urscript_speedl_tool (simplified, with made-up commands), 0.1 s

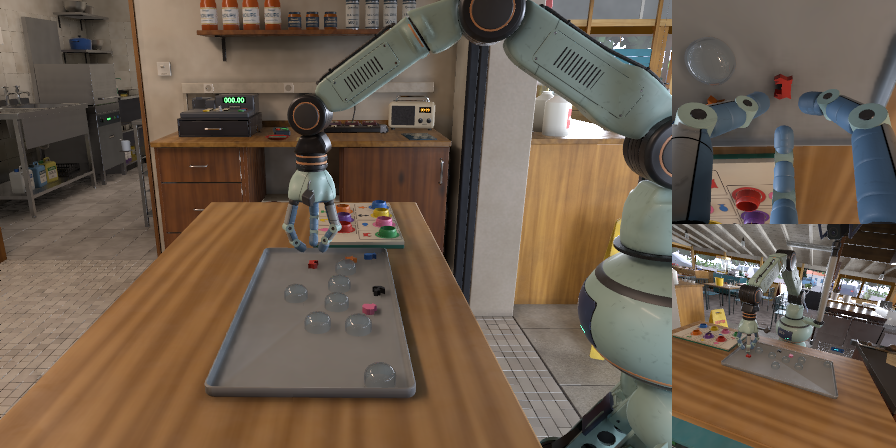R -48 338 965, 0 100 0, -85 0 52, 28, tips 0 -22 147, 19 11 146, -19 11 147. Base. Camera 389, 0 30 96, 100 1 0

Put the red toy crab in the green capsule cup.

speedl(in_tool([-0.004, 0.002, 0.096, 0.00, 0.00, 0.00]), a=5)
rq_move(203)
set_thumb([0.000, 0.000, 0.000])
set_index([0.000, 0.000, 0.000])
set_middle([0.000, 0.000, 0.000])
set_base([0.000, 0.000, 0.00])
